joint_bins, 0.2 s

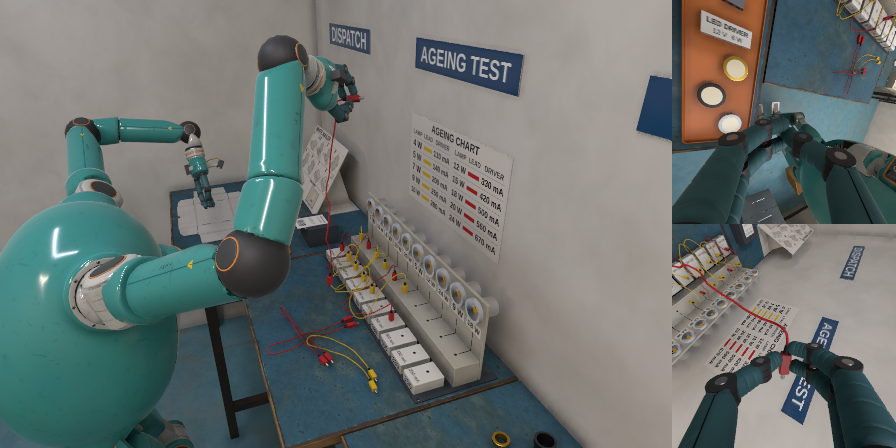R joints 119 86 -47 95 102 -71 1, 511 -215 635, 77 49 -41, 17 46 87, 5, tips 0 -10 144, 12 12 146, -12 12 147. L joints 70 113 -63 104 -41 77 -87, 360 395 230, -2 -51 -86, -3 -86 51, 0, tips 0 5 144, 12 -3 146, -12 -3 146. Torso joints 461. Base. Camera 36 -984 824, 44 78 -45, 86 -51 -3

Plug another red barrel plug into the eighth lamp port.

128 128 128 128 128 128 128 0 128 128 128 128 128 128 128 128 128 128 128 128 128 128 128 128 1 128 128 128 128 128 128 128 128 128 128 128 128 128
